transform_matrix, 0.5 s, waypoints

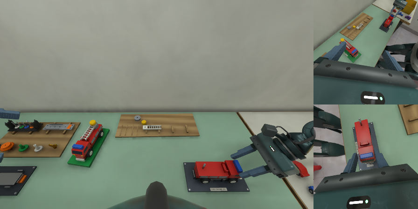R 305 -268 93, 1 63 -78, 100 0 1, 49. L 290 335 278, 38 -73 -57, -90 -42 -6, 110. Base. Head 0 40. Camera 114 0 509, 77 0 -64, 0 -100 0
right matrix: -0.003 1.000 0.009 0.305 0.779 -0.003 0.627 -0.268 0.627 0.009 -0.779 0.093; gripper: 0.049
left matrix: 0.196 -0.903 0.381 0.290 -0.534 -0.425 -0.731 0.335 0.823 -0.060 -0.566 0.278; gripper: 0.110
base: 0.000 0.000 0.000
head: -0.002 0.697

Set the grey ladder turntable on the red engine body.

right matrix: -0.003 1.000 0.009 0.305 0.781 -0.003 0.625 -0.268 0.625 0.009 -0.781 0.100
head: 0.001 0.697
